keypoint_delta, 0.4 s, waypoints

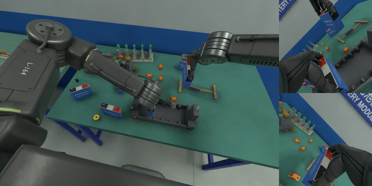R 217 392 399, 0 100 0, 14 0 99, 81, tips 13 -14 102, 18 96 101, 4 95 103, -10 88 102, -24 87 86. L 61 481 301, 0 100 1, -22 1 -98, 81, tips 13 14 102, 18 -96 101, 4 -94 105, -10 -86 102, -24 -85 87. Base. Head 12 55. Camera 1468, 0 82 57, 100 0 0

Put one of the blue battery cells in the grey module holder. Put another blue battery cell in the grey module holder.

R500500502500499499500500499t498522503i499471506m501481502r500500500l500500500 L500500502500499499499499499t497477503i498533507m501520502r500500500l500500500 B500500500 E501500
